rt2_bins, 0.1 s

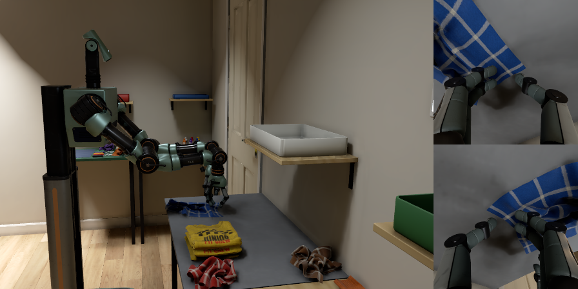R 604 -80 820, -2 12 -99, -85 52 8, 28, tips 0 -23 146, 12 22 147, -12 22 147. L 603 78 820, 1 -12 -99, 75 65 -7, 28, tips 0 23 145, 12 -22 147, -12 -22 146. Base. Camera 431 -1788 1413, 10 98 -18, 100 -10 1

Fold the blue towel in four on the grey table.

0 129 128 121 124 128 124 199 128 128 128 128 128 128 128 128 128 129 127 121 132 129 124 199 128 128 128 128 128 128 128 128 128 128 128 128
